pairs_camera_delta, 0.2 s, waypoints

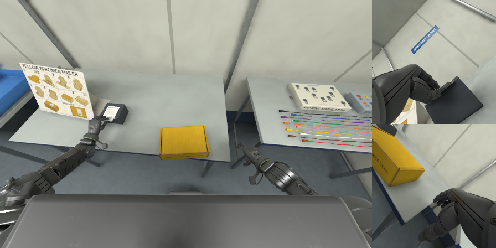R 269 154 619, -6 36 93, -26 -91 33, 72, tips 12 -3 104, 18 82 105, 3 82 105, -11 82 103, -23 83 88. L -464 -25 742, 9 -41 91, -6 91 42, 0, tips 13 -33 104, 18 -43 106, 4 -44 104, -10 -42 102, -23 -40 92. Base. Head 0 57. Camera 1476, 0 -54 -84

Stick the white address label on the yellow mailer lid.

R: position x=+0 y=+0 z=+0 thumb thumb_x=+0 thumb_y=+0 thumb_z=+0 middle middle_x=+0 middle_y=+0 middle_z=+0 ring ring_x=+0 ring_y=+0 ring_z=+0 little little_x=+0 little_y=+0 little_z=+0 | L: position x=+1 y=-3 z=-2 rotation rx=-0.2 ry=+0.0 rz=+0.0 thumb thumb_x=+2 thumb_y=-15 thumb_z=-6 index index_x=-2 index_y=+12 index_z=-5 middle middle_x=+0 middle_y=+3 middle_z=-1 ring ring_x=+0 ring_y=+2 ring_z=-1 little little_x=+0 little_y=+0 little_z=+0 | base forward=+0 left=+0 turn_left=+0.0
